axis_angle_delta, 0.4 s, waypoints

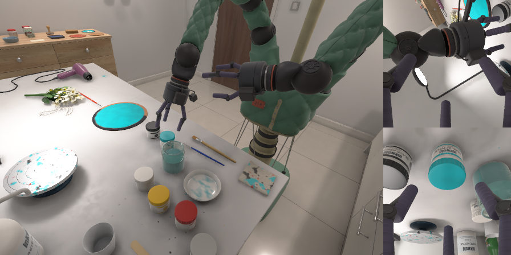R 689 -153 109, 37 -2 -93, -46 87 -20, 78. L 607 -33 294, 20 -94 -26, -6 26 -96, 84. Camera 1029 281 497, -60 -55 -59, -70 71 5

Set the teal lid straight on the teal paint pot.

right position: 0.0 -0.1 0.2; rotation: -0.32 0.11 0.94 54.0; gripper: 7.5
left position: 0.0 0.0 0.0
